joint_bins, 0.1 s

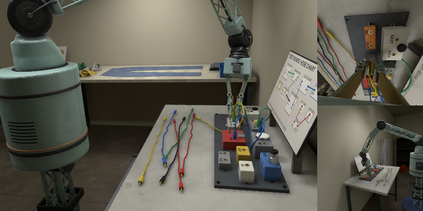R joints 60 64 86 -24 49 151, 330 -727 71, -41 9 -91, -20 -98 0, 13. Torso joints 348. Base. Camera -886 -612 501, 93 18 -31, 17 -98 -5

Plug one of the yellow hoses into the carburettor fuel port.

128 128 128 128 128 128 0 128 128 128 128
